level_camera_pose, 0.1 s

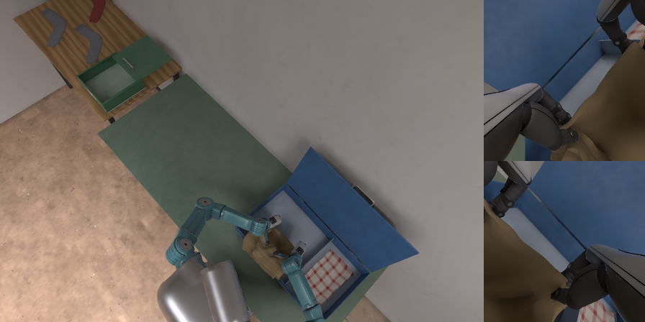R 357 1705 255, 3 100 4, 69 -5 73, 4, tips 16 34 125, 22 52 126, 4 54 125. L 245 1705 387, 4 100 3, -82 5 -57, 2, tips 15 -31 125, 22 -48 125, 2 -48 126. Base. Camera 1827, 4 91 41, 100 -4 0
R589926314503600504569495573004t500500500i500500500m500500500 L561926347504600503418505443002t500500500i500500500m500500500 B500500500

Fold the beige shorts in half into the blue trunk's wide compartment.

R592930316503600503569496573000t503534485i497476488m500492495 L564931349504600503418504443000t504464485i497521489m504512493
